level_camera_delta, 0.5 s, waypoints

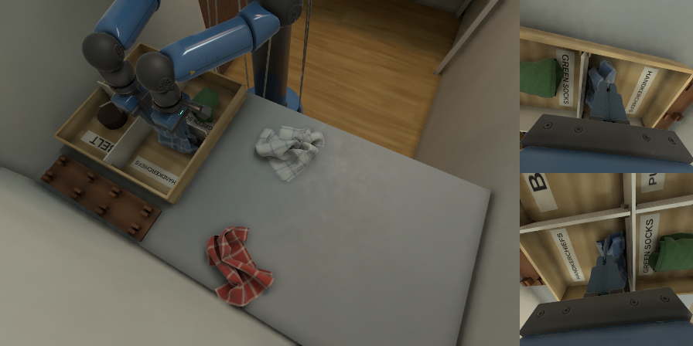R -335 616 420, 4 100 -7, 45 5 89, 3. L -242 616 374, -9 100 -1, -45 -5 -89, 4. Base. Camera 731, -4 93 37, 100 4 0

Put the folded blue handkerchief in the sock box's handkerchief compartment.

R476548458496492502497 L479549464497492502496 B500500500
